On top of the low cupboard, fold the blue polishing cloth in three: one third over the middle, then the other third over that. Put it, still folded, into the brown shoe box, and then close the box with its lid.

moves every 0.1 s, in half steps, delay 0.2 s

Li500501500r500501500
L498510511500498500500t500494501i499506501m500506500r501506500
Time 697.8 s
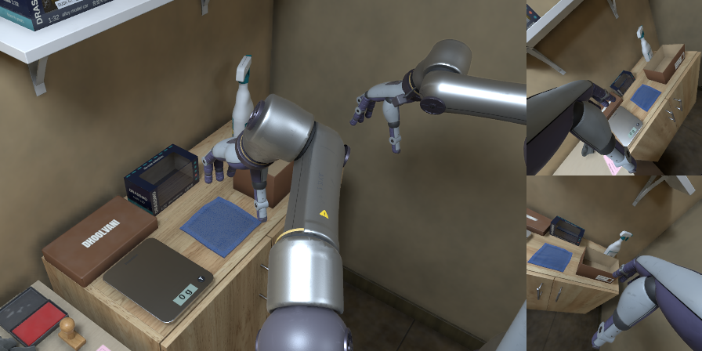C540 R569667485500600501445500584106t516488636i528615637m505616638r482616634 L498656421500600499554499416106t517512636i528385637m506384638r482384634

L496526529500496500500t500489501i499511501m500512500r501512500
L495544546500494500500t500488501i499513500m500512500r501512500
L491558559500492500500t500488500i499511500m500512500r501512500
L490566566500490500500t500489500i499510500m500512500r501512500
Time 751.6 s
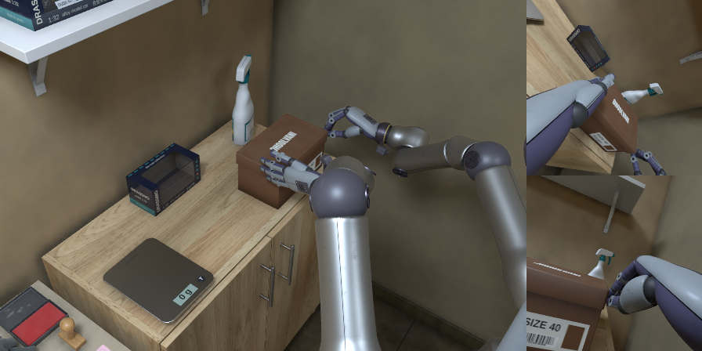C540 R555723562426562524457427553000t516547637i523559638m506557638r488556634 L537707513525507597590461480034t561386582i533342606m505330610r478339605

L503506505
L505502507r501507508
Lr501507508
hold
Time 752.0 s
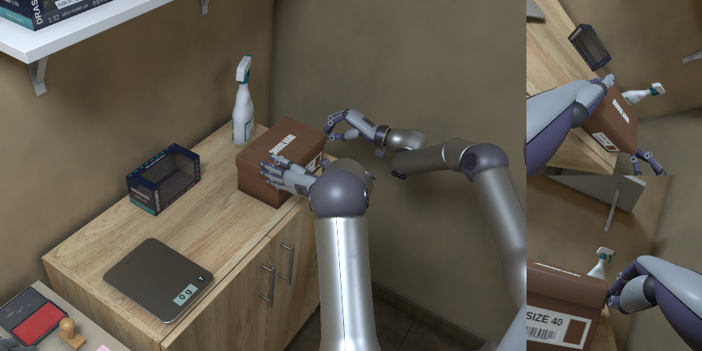C540 R555724562426562524457427553000t516547637i523559638m506557638r488556634 L536709513525507597590461480034t561386582i533342606m506330611r478339605

R494500498 L505498504
R503498508 L495498493
R510488516 L487498481m500504504r501507508
R508462512 L483496471m500501501r501505505
R496442499501502498500 L483492464m500497497r500498498
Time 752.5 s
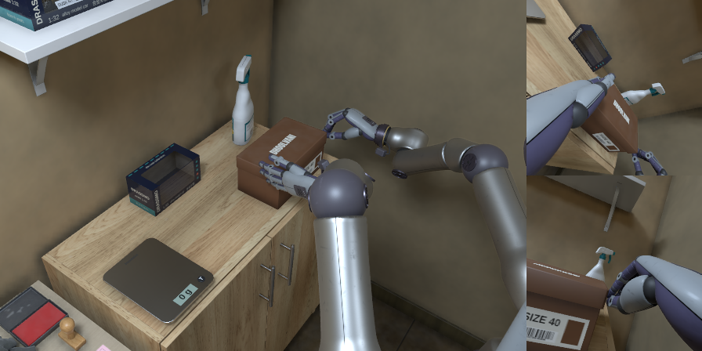C540 R556723564425562524456427553000t516547637i523559638m506557638r488556634 L535709511526506596589461478032t561386582i533342606m505333615r478345612

R464446477504506493500 L487482451m500497496r499494493
R435464459505512488500 L492474440m500498497
R416482450506516484500i500497500 L495464427
R413500448507518480500 L496460422
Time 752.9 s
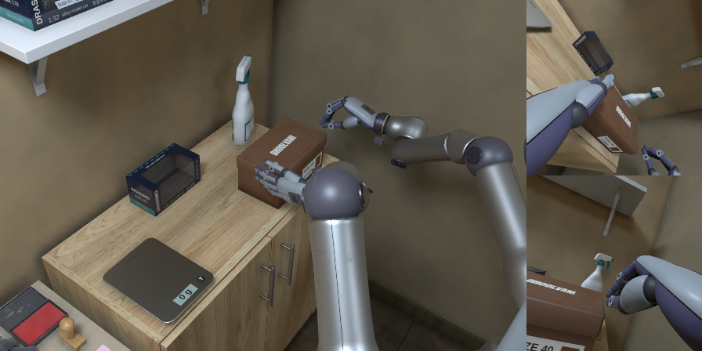C540 R549712560429565529456428553000t516547637i523559638m505557638r488556634 L532705500527505596589461477033t561386582i533342606m506331611r478341608

R411504446507520480500i500497499 L495460424r500499499
R413506448506520481500 L495464429
R425510455506516484500 L496474446
R438514464505512486500 L496480462
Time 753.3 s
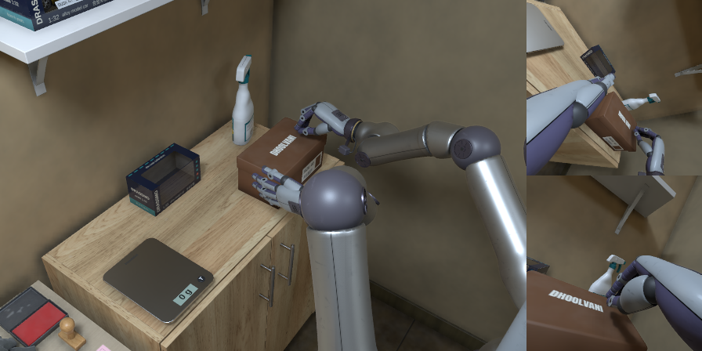C540 R531713549443571541454431556000t516547637i523559638m505557638r488556634 L531696484527505596589461477033t561386582i533342606m506330611r478340606

R466524481 L497490482
R489530491501502496500
R503534497 L502500501
R504530495
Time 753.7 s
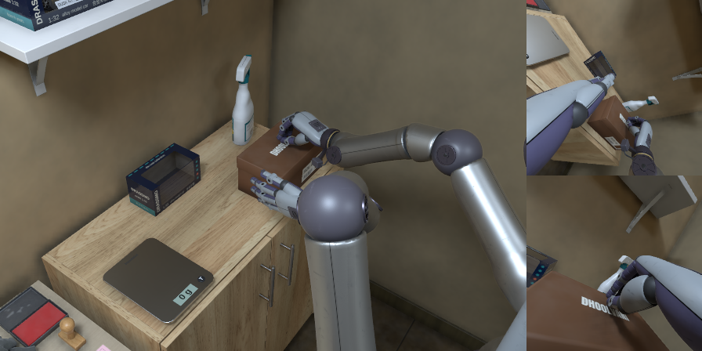C540 R522717544451574546453433557000t516548636i523559638m506557638r488556634 L531694478527505596589461477033t561386582i533342606m506330611r478339606

R504536495t502514494i499489496m500494497
R503542497t503525486i498480491m500489494
R503548497t504529482i498475488m500487493
R505554497t504526485i498476489m500487493r500496500
